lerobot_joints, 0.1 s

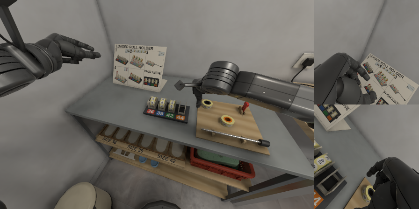R joints 105 28 -83 104 -128 83 -117, 580 -53 950, 19 -8 -98, 97 20 17, 49, tips 15 3 125, 15 91 126, 6 43 74, -10 41 66, -21 40 59. L joints 142 81 -92 139 49 -80 130, 468 312 1176, 85 -36 -40, -48 -83 -28, 13, tips 15 -27 124, 16 -67 125, 6 -44 74, -10 -40 66, -21 -39 60. Torso joints 180. Base. Camera 164 23 1267, 71 20 -67, 23 -97 -4
{"right_j1.pos": 105.4, "right_j2.pos": 28.2, "right_j3.pos": -83.4, "right_j4.pos": 103.9, "right_j5.pos": -127.6, "right_j6.pos": 82.5, "right_j7.pos": -116.8, "right_grip.pos": 51, "right_thumb_x.pos": 14.8, "right_thumb_y.pos": 3.4, "right_thumb_z.pos": 124.6, "right_index_x.pos": 15.2, "right_index_y.pos": 90.6, "right_index_z.pos": 125.6, "right_middle_x.pos": 6.1, "right_middle_y.pos": 43.4, "right_middle_z.pos": 73.9, "right_ring_x.pos": -10.2, "right_ring_y.pos": 40.6, "right_ring_z.pos": 66.1, "right_little_x.pos": -21.2, "right_little_y.pos": 39.6, "right_little_z.pos": 59.1, "left_j1.pos": 141.8, "left_j2.pos": 81.3, "left_j3.pos": -91.8, "left_j4.pos": 138.6, "left_j5.pos": 48.5, "left_j6.pos": -80.2, "left_j7.pos": 129.9, "left_grip.pos": 14, "left_thumb_x.pos": 14.8, "left_thumb_y.pos": -26.8, "left_thumb_z.pos": 123.9, "left_index_x.pos": 15.5, "left_index_y.pos": -67.1, "left_index_z.pos": 125.5, "left_middle_x.pos": 6.2, "left_middle_y.pos": -43.6, "left_middle_z.pos": 74.4, "left_ring_x.pos": -9.7, "left_ring_y.pos": -39.8, "left_ring_z.pos": 65.9, "left_little_x.pos": -21.3, "left_little_y.pos": -38.8, "left_little_z.pos": 59.6, "t1.pos": 179.5, "forward.pos": 0.0, "left.pos": 0.0, "turn_left.pos": 0.0}

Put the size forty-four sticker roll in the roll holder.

{"right_j1.pos": 107.9, "right_j2.pos": 31.4, "right_j3.pos": -86.1, "right_j4.pos": 107.1, "right_j5.pos": -127.0, "right_j6.pos": 84.9, "right_j7.pos": -124.1, "right_grip.pos": 51, "right_thumb_x.pos": 14.7, "right_thumb_y.pos": 3.5, "right_thumb_z.pos": 124.6, "right_index_x.pos": 15.3, "right_index_y.pos": 91.0, "right_index_z.pos": 125.5, "right_middle_x.pos": 6.1, "right_middle_y.pos": 43.5, "right_middle_z.pos": 73.4, "right_ring_x.pos": -10.2, "right_ring_y.pos": 40.6, "right_ring_z.pos": 65.8, "right_little_x.pos": -20.8, "right_little_y.pos": 39.6, "right_little_z.pos": 59.2, "left_j1.pos": 139.8, "left_j2.pos": 82.8, "left_j3.pos": -92.7, "left_j4.pos": 137.9, "left_j5.pos": 50.8, "left_j6.pos": -73.6, "left_j7.pos": 120.7, "left_grip.pos": 16, "left_thumb_x.pos": 14.8, "left_thumb_y.pos": -25.6, "left_thumb_z.pos": 124.1, "left_index_x.pos": 15.3, "left_index_y.pos": -68.5, "left_index_z.pos": 125.7, "left_middle_x.pos": 6.1, "left_middle_y.pos": -43.5, "left_middle_z.pos": 74.6, "left_ring_x.pos": -9.7, "left_ring_y.pos": -39.9, "left_ring_z.pos": 66.1, "left_little_x.pos": -21.1, "left_little_y.pos": -38.8, "left_little_z.pos": 59.8, "t1.pos": 179.5, "forward.pos": 0.0, "left.pos": 0.0, "turn_left.pos": 0.0}
